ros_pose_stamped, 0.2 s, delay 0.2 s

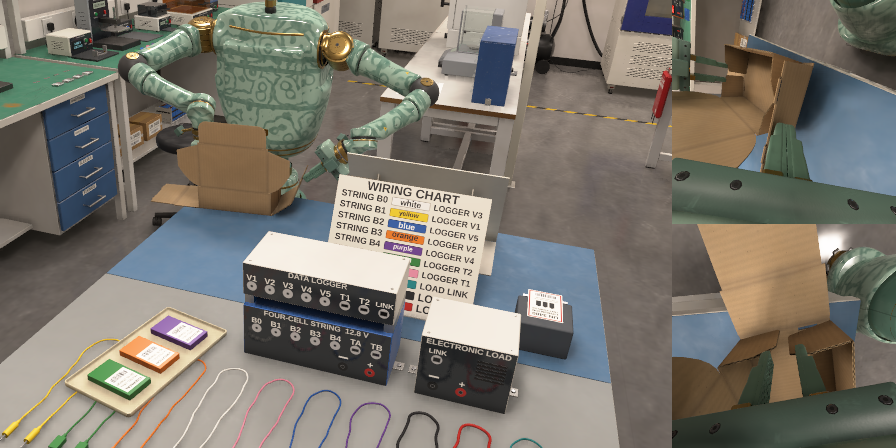R 439 -53 77, 2 6 -100, -99 -14 -3, 27. L 400 258 111, 11 -75 -65, -10 65 -76, 0. Base. Camera 2103 803 893, -86 -23 -46, -28 96 5
right_pose: {position: {x: 0.4390, y: -0.0534, z: 0.0773}, orientation: {x: -0.756, y: 0.654, z: 0.011, w: 0.031}}
right_gripper: {position: 0.0272}
left_pose: {position: {x: 0.4003, y: 0.2584, z: 0.1111}, orientation: {x: -0.068, y: 0.907, z: -0.415, w: 0.029}}
left_gripper: {position: 0.0000}
base: {forward: 0.0000, left: 0.0000, turn_left: 0.000}

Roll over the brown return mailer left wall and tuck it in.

right_pose: {position: {x: 0.4383, y: -0.0548, z: 0.0681}, orientation: {x: -0.757, y: 0.653, z: 0.013, w: 0.028}}
right_gripper: {position: 0.0295}
left_pose: {position: {x: 0.4083, y: 0.2060, z: 0.1141}, orientation: {x: -0.066, y: 0.894, z: -0.443, w: 0.031}}
left_gripper: {position: 0.0530}
